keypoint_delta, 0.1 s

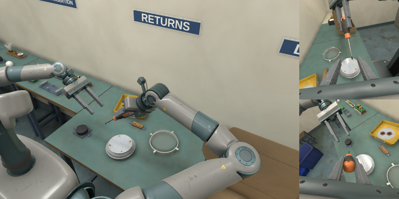R -133 671 716, -60 71 36, 79 46 41, 32. L -268 713 813, 69 56 -46, -57 1 -82, 56. Base. Camera 968, -1 63 78, 100 1 0

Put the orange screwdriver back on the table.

R509502481506489519448449506 L515459461517481499511482503 B500500500
